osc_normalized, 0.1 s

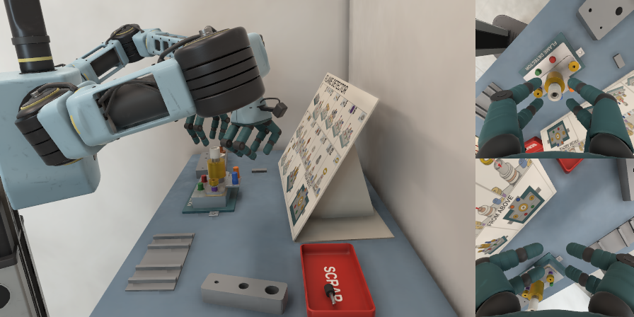R 430 -167 166, 0 0 -100, -94 -34 0, 27, tips 19 -22 110, 19 22 109, -19 22 109, -19 -22 109. L 416 61 170, 0 1 -100, 94 33 0, 37, tips 19 27 132, 19 -27 131, -19 -26 131, -19 27 131. Base. Camera 82 -861 423, 39 87 -31, 90 -43 -8

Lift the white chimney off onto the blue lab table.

[0.000, 0.000, 0.000, 0.000, 0.000, 0.000, 0.52, 0.000, 0.000, 0.000, 0.000, 0.000, 0.000, 0.000, 0.000, 0.000, 0.000, 0.000, 0.000, 0.001, 0.003, -0.046, 0.000, 0.000, 0.000, 0.34, 0.000, 0.000, 0.000, 0.000, 0.000, 0.000, 0.000, 0.000, 0.000, 0.000, 0.000, 0.000, 0.000, 0.000, 0.000]
